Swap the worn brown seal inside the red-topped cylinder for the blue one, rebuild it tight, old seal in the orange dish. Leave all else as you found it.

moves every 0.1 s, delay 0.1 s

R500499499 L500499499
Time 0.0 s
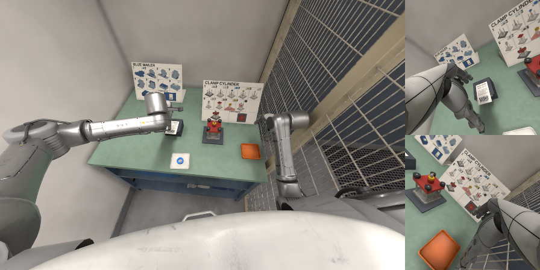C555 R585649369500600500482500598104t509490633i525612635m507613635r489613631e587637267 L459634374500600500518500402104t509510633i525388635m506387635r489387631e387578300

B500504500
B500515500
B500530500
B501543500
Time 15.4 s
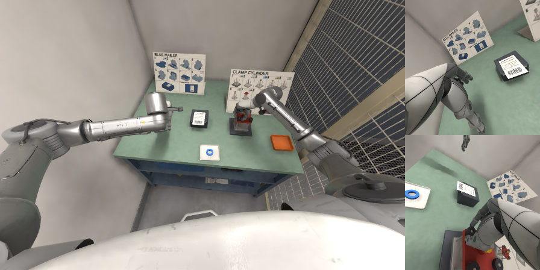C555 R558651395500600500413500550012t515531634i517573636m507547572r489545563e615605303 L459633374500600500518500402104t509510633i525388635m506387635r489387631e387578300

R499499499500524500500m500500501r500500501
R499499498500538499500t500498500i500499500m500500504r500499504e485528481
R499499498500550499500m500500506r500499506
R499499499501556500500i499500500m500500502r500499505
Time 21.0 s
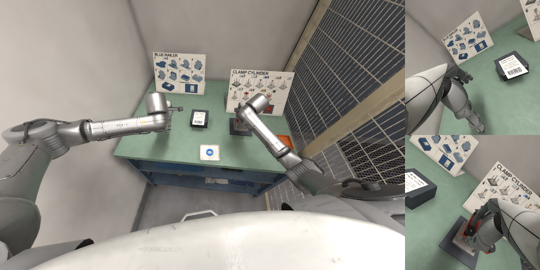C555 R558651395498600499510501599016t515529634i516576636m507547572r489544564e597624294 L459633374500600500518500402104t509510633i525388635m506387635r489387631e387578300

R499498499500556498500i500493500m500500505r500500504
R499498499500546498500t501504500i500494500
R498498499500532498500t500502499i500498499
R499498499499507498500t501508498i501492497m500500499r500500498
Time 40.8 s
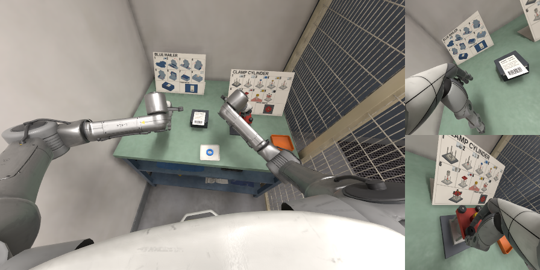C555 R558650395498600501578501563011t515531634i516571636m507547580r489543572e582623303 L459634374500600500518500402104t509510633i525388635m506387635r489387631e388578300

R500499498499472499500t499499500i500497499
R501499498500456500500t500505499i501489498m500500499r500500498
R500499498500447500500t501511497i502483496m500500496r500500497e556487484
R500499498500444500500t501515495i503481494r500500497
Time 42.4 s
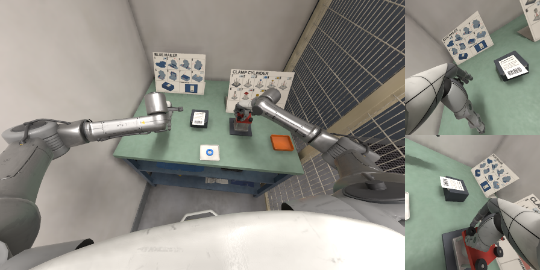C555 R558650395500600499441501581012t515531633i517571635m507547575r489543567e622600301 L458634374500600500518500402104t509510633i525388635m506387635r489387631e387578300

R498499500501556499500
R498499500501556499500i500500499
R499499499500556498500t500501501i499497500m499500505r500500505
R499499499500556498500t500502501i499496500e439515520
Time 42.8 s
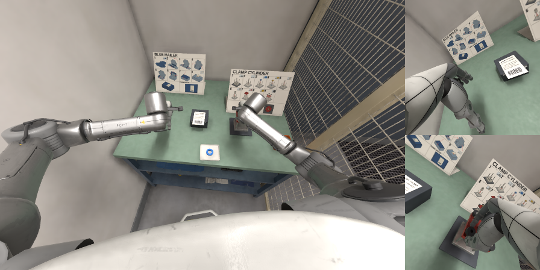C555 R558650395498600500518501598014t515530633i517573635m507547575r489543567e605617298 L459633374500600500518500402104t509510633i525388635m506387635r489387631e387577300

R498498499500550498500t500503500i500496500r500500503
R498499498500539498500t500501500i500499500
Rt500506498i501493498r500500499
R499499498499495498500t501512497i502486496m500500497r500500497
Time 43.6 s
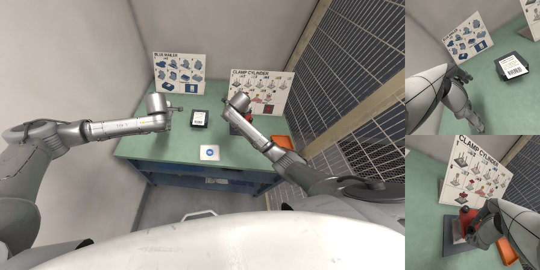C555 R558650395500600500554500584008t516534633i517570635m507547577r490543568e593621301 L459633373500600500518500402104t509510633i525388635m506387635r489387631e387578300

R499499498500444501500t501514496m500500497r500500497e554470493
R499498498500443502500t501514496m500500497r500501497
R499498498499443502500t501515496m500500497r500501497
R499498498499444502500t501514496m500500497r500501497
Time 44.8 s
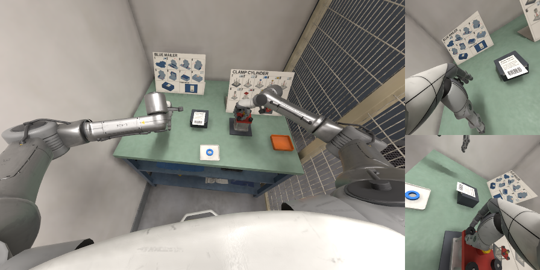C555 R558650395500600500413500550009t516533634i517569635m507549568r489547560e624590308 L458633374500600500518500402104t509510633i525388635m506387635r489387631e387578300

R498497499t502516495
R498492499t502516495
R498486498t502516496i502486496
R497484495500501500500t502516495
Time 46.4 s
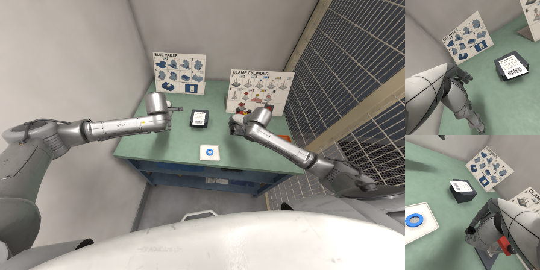C555 R546655370499600499456500590009t516534633i517570635m507549568r489547560e621613286 L459634374500600500518500402104t509510633i525388635m506387635r489387631e387578300

R493529487501519499500
R494533489500519499500
R496535491500518499500
R497534494500513499500
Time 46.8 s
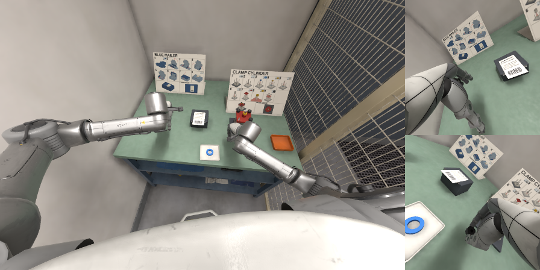C555 R543668365499600500486500599009t516534633i517570635m507549568r489547560e606628274 L459634374500600500518500402104t509510633i525388635m506387635r489387631e387578300

R498530496500509499500
R499522498e490506497
R499515499
hold
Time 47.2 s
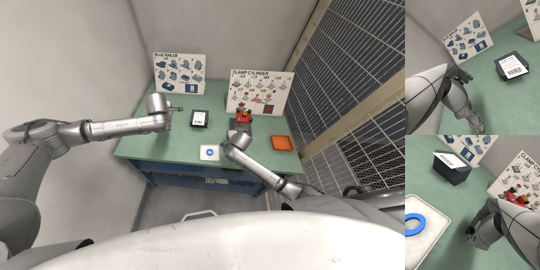C555 R543679364500600500497500600009t516534633i517570635m507549568r489547560e602631271 L459634374500600500518500402104t509510633i525388635m506387635r489387631e388578300

R500502499
hold
hold
hold
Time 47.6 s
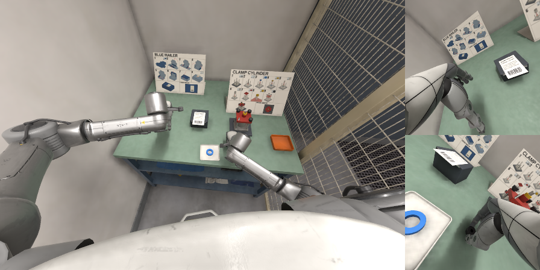C555 R543681364500600500497500600009t516534633i517570635m507549568r489547560e602631271 L459634374500600500518500402104t509510633i525388635m506387635r489387631e388578300

Rt502507498i501492498
Rt500500501i500499500
Rt500499500i500501500
hold
Rt500500499i500501500
Rt500499500i500501500
Rt500498500i500502500
hold
Rt500498500m500499502r500499502
Rt500498500m500499506r500499505
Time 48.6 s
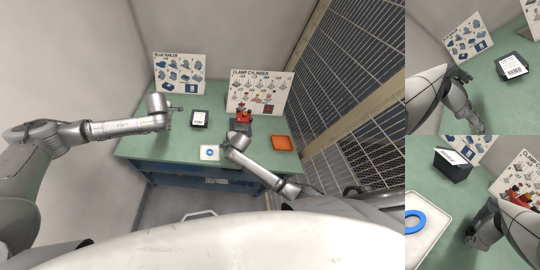C555 R543681364500600500497500600014t515530634i517573636m507549568r489547560e601631271 L459634374500600500518500402104t509510633i525388635m506387635r489387631e387578300

Rm500500506r500499506
R500498499i499501500m500500507r500499506
Rt500499501m500499506r501499505
R500499499500501500500r501498504
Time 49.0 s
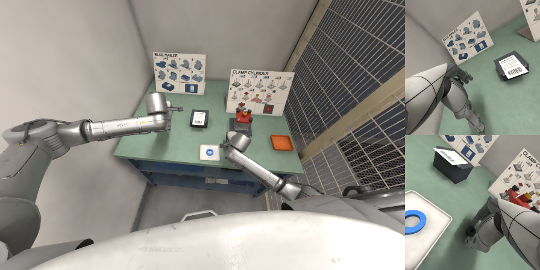C555 R543681364500600500497500600016t515528633i517574636m507548575r489545567e601631271 L459634374500600500518500402104t509510633i525388635m506387635r489387631e387578300

R500495499m500500502
R500487499m500501502
R501475500500502500500
R502464501500505500500
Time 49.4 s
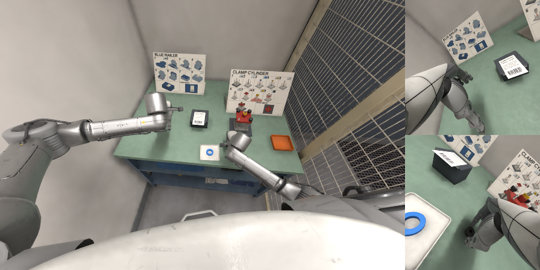C555 R543678364500600500498500600017t515528634i516575636m507547579r490543571e602631271 L459634374500600500518500402104t509510633i525388635m506387635r489387631e388578300

R503455504500509500500e496497516
R505450508500513500500e491497522
R509450512500516499500e486498527
R512453516500518499500e483497530
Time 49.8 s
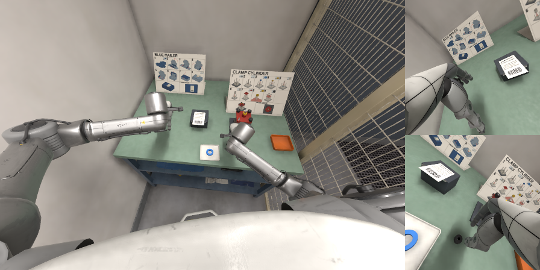C555 R544661366499600500510500599017t515528634i516575636m507547580r490543571e600630276 L459634374500600500518500402104t509510633i525388635m506387635r489387631e387578300

R514459519499519500500e482495532
R516464521499519500500e482492533
R518469524500519499500e483491533
R519473526500519499500e485489533
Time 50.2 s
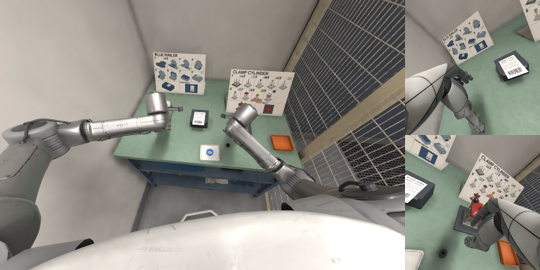C555 R550644374499600500536501593017t515528634i516575636m507547580r490543571e594628287 L459633374500600500518500402104t509510633i525388635m506387635r489387631e388578300

R521478529500519499500
R523482531500519499500
R525487533500519499500
R528492535501519499500
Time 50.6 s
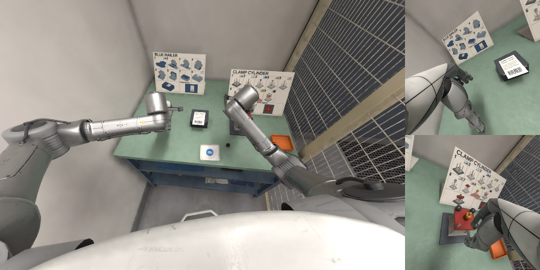C555 R559634386499600499560501580017t515528634i516575636m507547580r490543571e588624300 L459633374500600500518500402104t509510633i525388635m506387635r489387631e388578300

R529498537501519499500
R530505538501518499500
R527512534501514499500e495481523
R522517527501510499500
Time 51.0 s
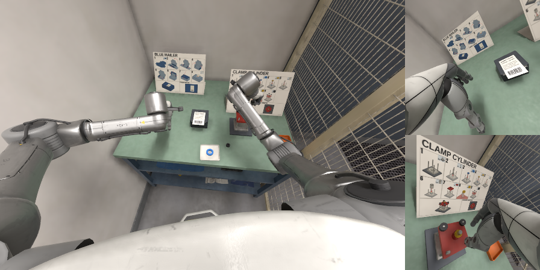C555 R570634402499600499580501561017t515528634i516575636m507547580r490543571e583616311 L459633374500600500518500402104t509510633i525388635m506387635r489387631e387578300

R515519518501507500500
R508518509501504500500
R503512503
R500505500
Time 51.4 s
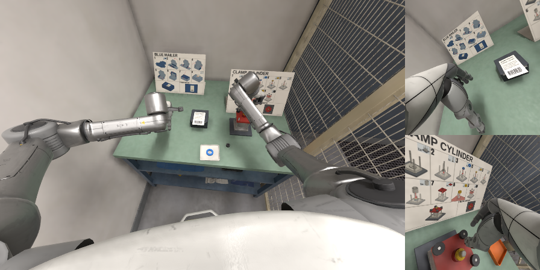C555 R577642411499600499586501551017t515528634i516575636m507547580r490543571e582613315 L459634373500600500518500402104t509510633i525388635m506387635r489387631e387578299

R500501499501501500500
hold
hold
hold
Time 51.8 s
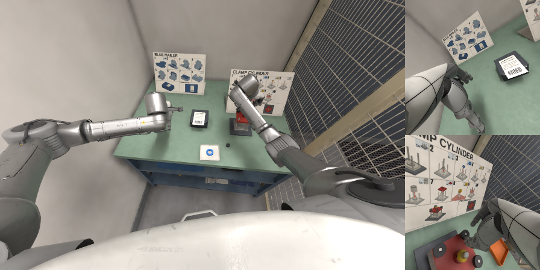C555 R577644411500600500586501550017t515528634i516575636m507547580r490543571e582613315 L459634374500600500518500402104t509510633i525388635m506387635r489387631e387578300

hold
hold
R500498498
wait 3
R501503499
R502508499
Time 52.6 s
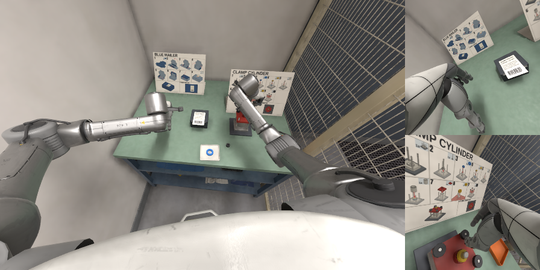C555 R577644411500600500586500550017t515528634i516575636m507547580r490543571e582613315 L459634374500600500518500402104t509510633i525388635m506387635r489387631e387578300

R502512499
R501513499t500503500i500497500
R500512498t501506500i500494500
R499509498i500494500
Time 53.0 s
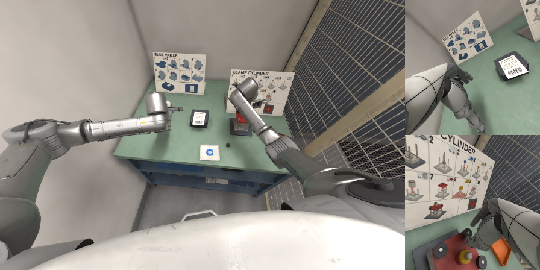C555 R578649411500600499586501550015t515529634i516573636m507547580r490543571e581614314 L459634374500600500518500402104t509510633i525388635m506387635r489387631e387578300

R499505499t500501499i500498499
R500502499500498500500t501507498i501494498m500500499
R500500499500488500500t501509497i501492497m500500496r500501498
R500499499500476500500t500510498i501491498r500500497
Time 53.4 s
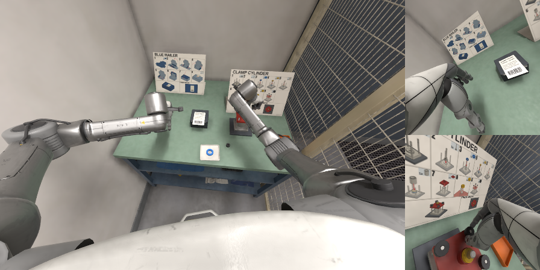C555 R578651411500600499585501553011t515532634i516570635m507548580r490543571e581615313 L459634374500600500518500402104t509510633i525388635m506387635r489387631e388578300

R500499499501461500500t501510498i502490498m500500497r500500497e539501482
R500499499501449500500t501512497i502489497m500500497r500500497
R501499498500444501500t501513496i502488496m500500497r500500497
R500499498500443501500t501515496i502486496m500500497r500501497
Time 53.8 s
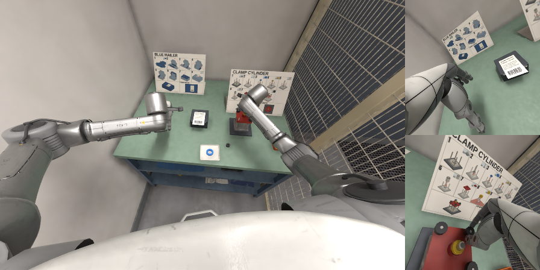C555 R578651411501600499539500592009t516533634i517569635m507548575r490544567e596615306 L459633374500600500518500402104t509510633i525388635m506387635r489387631e387578300

R500500498500443501500t501515496i502485496m500500497
R500499498500443502500t501516495i502483495m500500497r500501498
R500499498499444502500t501516495i503482494
R501500498499446502500t501513496i503485495
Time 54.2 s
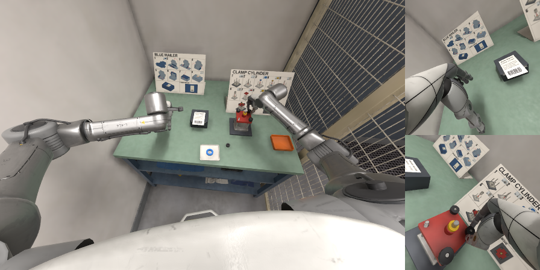C555 R578651411502600500458501591009t516534634i516570635m507548571r490545564e615604305 L458633374500600500518500402104t509510633i525388635m506387635r489387631e387578300

R500499499500455502500t500505499i501494499
R500499498500468502500t500499500i499500500m500500501r500500501
R500499498499491501500i499501500
R500499498499515500500t500499500
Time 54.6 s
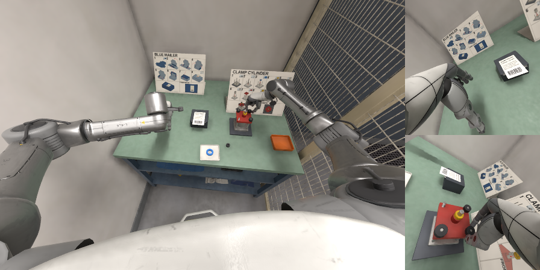C555 R578651411500600500416500555011t516533634i516571636m507548571r490545564e617592313 L459634374500600500518500402104t509510633i525388635m506387635r489387631e387578300

R500499498500535500500t500499500i500501500
R499499498501547500500t499497500i500502500e499527477
R498498498501554500500
R497498499501556500500
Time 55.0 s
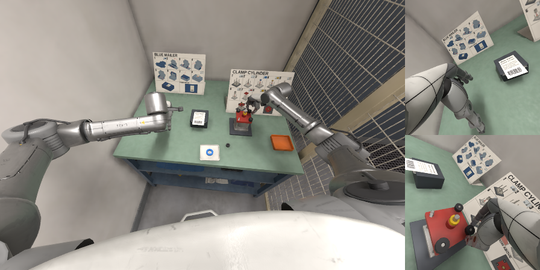C555 R578651411500600499456501590014t515530634i516574636m507548572r489545564e619598307 L458633374500600500518500402104t509510633i525388635m506387635r489387631e387578300

R497498500501557499500
R498499500501557499500i500498500m499499509r500499507
R499499500501558498500t500504501i500495500
R499499499500557498500i501494500
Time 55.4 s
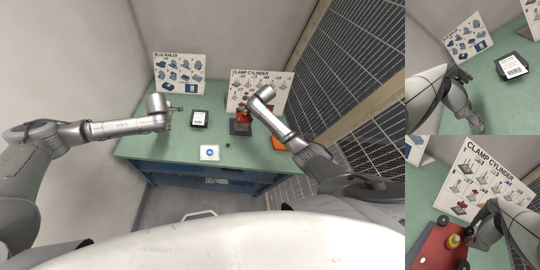C555 R578651411498600499537501593014t515529634i516573636m507546577r490544568e605612304 L459634374500600500518500402104t509510633i525388635m506387635r489387631e387578300

R498498499500548498500t500499500i501494500
R498498499500536498500t500505498i500496498m500501500
R498498499500512498500t501513496i501489496m500500497r500500498
R499498499500488498500t502521494i503483494r500500497e511498498
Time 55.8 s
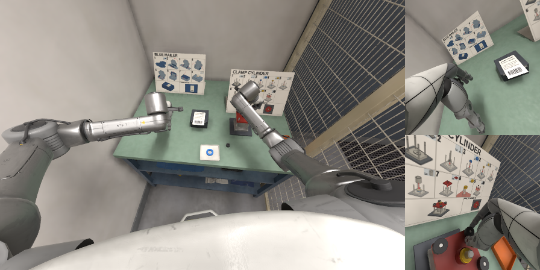C555 R578651411499600500583501555011t515531634i516569635m507547580r490544571e586615312 L459634374500600500518500402104t509510633i525388635m506387635r489387631e388578300

R500498498500466499500t502519494m500500496r500500497
R500498498500451500500t501515496i502486496m500500497r500500497
R500499499500444500500t501516495i502484495m500500497r500500497
R500499499500442501500t501518494i502481493m500500497r500500497e551478488
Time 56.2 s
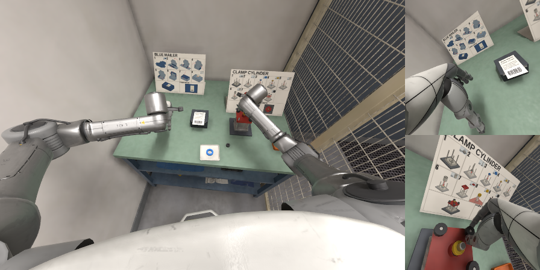C555 R578651411501600500543500590009t516533634i517569635m507547575r490544567e597615307 L459633374500600500518500402104t509510633i525388635m506387635r489387631e387578300

R499499498500442501500t502519494m500500497r500500497
R499498498500443501500t501518494i503480493m500500497r500501497
R500499498499444502500t501518494m500500497r500501497
R501499498499446502500t501516495i503482494
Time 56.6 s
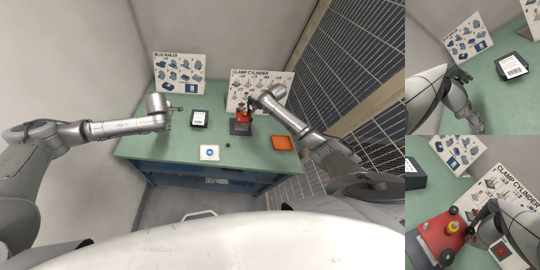C555 R578651411502600500462501592009t516533634i516569635m507547571r490545563e616603305 L458633374500600500518500402104t509510633i525388635m506387635r489387631e387578300

R500498498500454502500t500507498i501492498m500500499r500499500
R500498498500464502500t500499500i500499500m500500502r500499502
R500498498499485501500i500501500
R499498498499510501500t500499500
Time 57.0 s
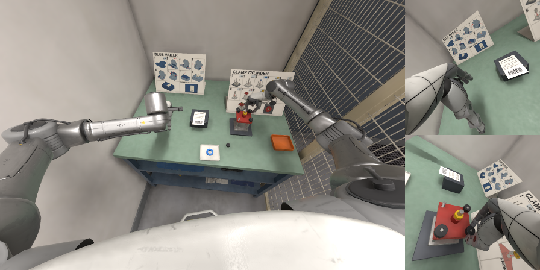C555 R578651411500600500416500555011t516532634i516571635m507547571r490544563e618590313 L459633374500600500518500402104t509510633i525388635m506387635r489387631e387578300

R499499498500532500500t500499500e500524481
R499498498500546500500t500498500i500501500e493537476
R499498498501554500500
R498498500501556499500
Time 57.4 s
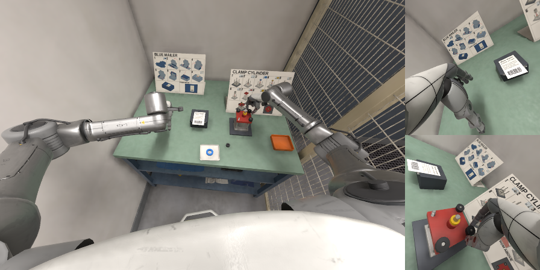C555 R578651411500600498453501588014t515531634i516574636m507547572r490544563e618598307 L458633374500600500518500402104t509510633i525388635m506387635r489387631e387577300

R497499500501557499500t500499500i500499499
R498499500501558499500t500498501m500500503r500500502
R499499500501558498500t500502501i500496500m500500508r500500508
R499498500501557498500t501503501i500497501
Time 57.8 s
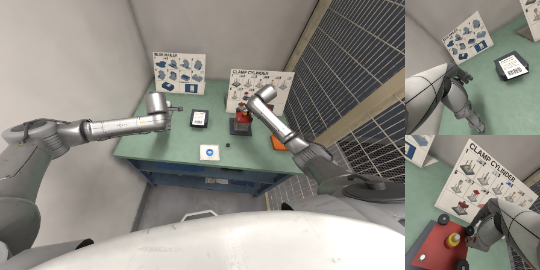C555 R578651411498600499533501594015t515529634i516573635m507547574r490544565e605612304 L459633374500600500518500402104t509510633i525388635m506387635r489387631e387578300

R498498499500550498500t501505500
R497498499500539498500t500502500
R498498499500517498500t501508498i501494498m500500499r500500499
R499498499500492498500t501515495i502486495m500500497r500500497
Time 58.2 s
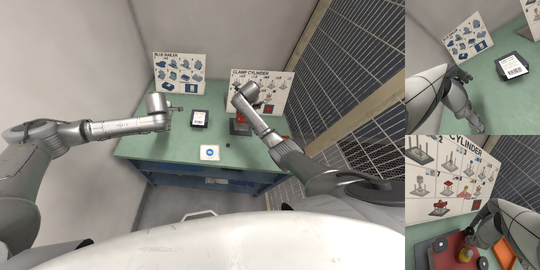C555 R578651411499600500583501556012t515531635i516571636m507547580r490544571e585615311 L459633374500600500518500402104t509510633i525388635m506387635r489387631e388577300

R501499499500470499500t502522492i503479492m500500496e528499488
R501499499500454500500t502521493i503480493r500500497
R500498498500445500500t502521493m500500497r500500497
R500498498500443501500t501521494m500500497r500500497
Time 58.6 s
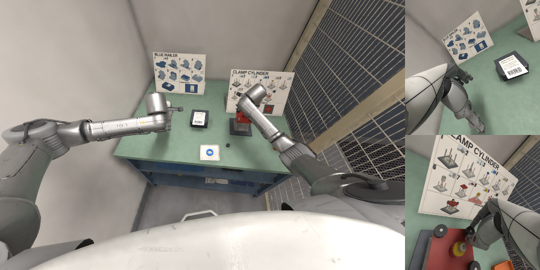C555 R578651411501600500547500588009t516533634i516569635m507547576r490544567e595615307 L459633374500600500518500402104t509510633i525388635m506387635r489387631e387578300

R500498499500443501500t501520494m500500497r500500497
R500498498500443501500t501520493m500500497r500501497
R500499498500444502500t501520493m500500497r500501497
R500499498499445502500t501519493m500500497r500501497
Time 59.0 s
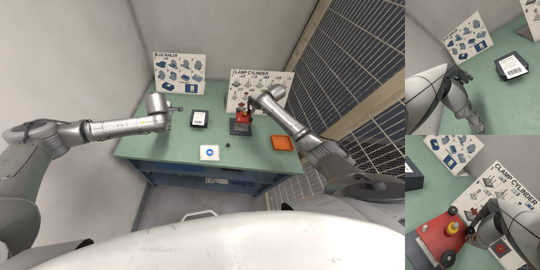C555 R578651411502600500466501594008t516534634i516570635m507547572r490545563e614606304 L458634374500600500518500402104t509510633i525388635m506387635r489387631e387578300

R500498499499451502500t501510497i502489497m500500499r500500499
R500498499500461502500t500499500i500499500m500500502r500499502
R499498498500475502500i501500500
R499498498499489501500t500499500i500500499
